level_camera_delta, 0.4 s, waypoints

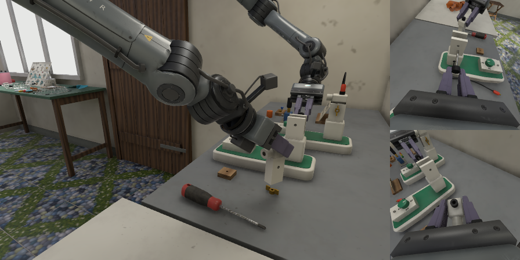R 178 197 463, 73 58 37, 46 0 -89, 37. L 328 191 687, -43 57 -70, -85 -1 52, 18. Base. Camera 1127, -1 32 95, 100 2 0

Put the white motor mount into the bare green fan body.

R514442526500551499491 L500500500500500500490 B500500500
